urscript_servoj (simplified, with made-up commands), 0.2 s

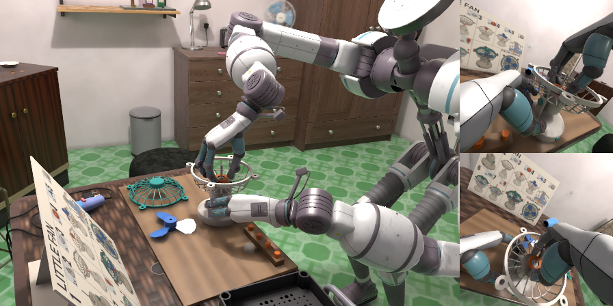R joints 140 28 -107 104 61 -73 90, 805 7 858, 0 0 -100, 99 -11 0, 32, tips 20 32 153, 34 84 154, 9 84 154. L joints 65 34 -28 102 70 -43 35, 805 53 778, 2 -84 -55, -98 9 -17, 60, tips 22 -21 153, 30 -112 155, 7 -91 155. Torso joints 275. Base. Camera 1246 836 1338, -45 -80 -40, -88 47 5
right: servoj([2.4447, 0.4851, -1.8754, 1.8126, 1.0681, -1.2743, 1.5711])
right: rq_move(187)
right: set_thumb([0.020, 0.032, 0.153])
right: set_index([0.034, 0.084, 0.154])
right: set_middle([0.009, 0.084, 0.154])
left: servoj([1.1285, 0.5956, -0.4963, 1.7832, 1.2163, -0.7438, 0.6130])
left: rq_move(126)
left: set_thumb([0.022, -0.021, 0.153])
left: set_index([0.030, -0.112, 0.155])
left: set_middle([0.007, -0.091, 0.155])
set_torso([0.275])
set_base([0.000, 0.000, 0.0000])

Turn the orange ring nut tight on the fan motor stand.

right: servoj([2.4363, 0.3717, -1.8746, 1.7242, 1.1354, -1.5430, 1.9329])
right: rq_move(219)
right: set_thumb([0.023, 0.039, 0.152])
right: set_index([0.033, 0.082, 0.154])
right: set_middle([0.009, 0.084, 0.155])
left: servoj([1.1292, 0.5930, -0.5008, 1.7742, 1.2220, -0.7476, 0.6087])
left: set_index([0.030, -0.112, 0.154])
left: set_middle([0.006, -0.091, 0.155])
set_torso([0.276])
